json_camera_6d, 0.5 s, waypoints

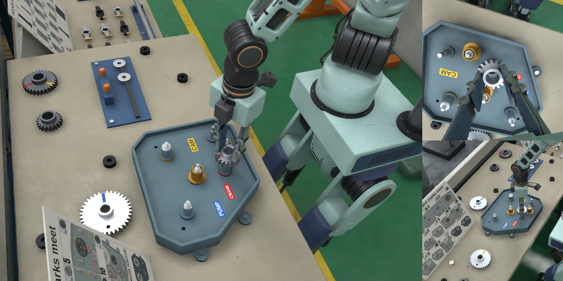R 40 17 929, -7 65 76, 76 52 -38, 33. Base. Camera 828, 7 -65 -75
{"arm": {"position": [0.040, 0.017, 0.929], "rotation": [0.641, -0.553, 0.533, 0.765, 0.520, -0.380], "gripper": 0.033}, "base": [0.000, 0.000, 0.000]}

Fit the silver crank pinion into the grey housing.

{"arm": {"position": [0.038, 0.034, 0.949], "rotation": [0.641, -0.552, 0.533, 0.765, 0.521, -0.380], "gripper": 0.020}, "base": [0.000, 0.000, 0.000]}
